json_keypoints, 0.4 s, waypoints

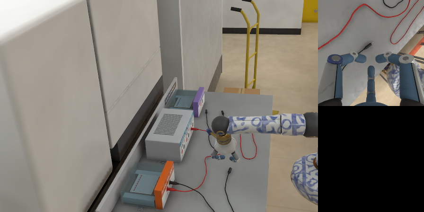R 503 175 110, -5 -46 -89, -91 -35 23, 24, tips 0 -21 133, 17 10 133, -17 10 133. Base. Camera 325 1571 1109, 28 -84 -47, -96 -28 -7
{"arm": {"points": [509.0, 229.7, 216.7, 522.8, 182.3, 105.1, 482.6, 166.9, 115.5], "thumb": [0.0, -20.5, 132.8], "index": [17.4, 10.2, 132.9], "middle": [-17.0, 10.2, 132.7]}, "base": [0.0, 0.0, 0.000]}

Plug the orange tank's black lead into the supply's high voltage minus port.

{"arm": {"points": [507.1, 210.3, 140.4, 521.2, 163.4, 28.6, 480.6, 147.8, 38.9], "thumb": [0.0, -19.7, 132.8], "index": [17.3, 10.1, 133.0], "middle": [-16.9, 10.3, 132.6]}, "base": [0.1, 0.0, 0.000]}
